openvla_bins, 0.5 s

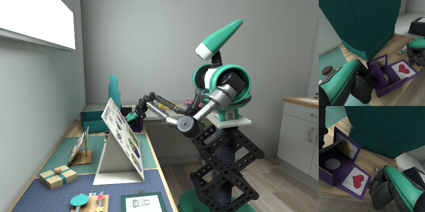R -149 123 1563, 4 98 19, -99 2 12, 0, tips 21 44 80, 17 48 124, 6 44 74, -10 40 66, -22 38 59. L -164 131 1386, 10 82 57, 99 -1 -16, 0, tips 21 -44 81, 17 -48 124, 6 -44 74, -10 -40 66, -22 -38 60. Base. Camera 454, 2 -98 -20

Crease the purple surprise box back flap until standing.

128 128 128 128 128 128 0 128 128 128 128 128 128 128 128 128 128 128 128 128 128 128 129 146 141 145 129 127 0 128 128 128 128 127 128 128 128 128 128 128 128 128 128 128 128 128 128
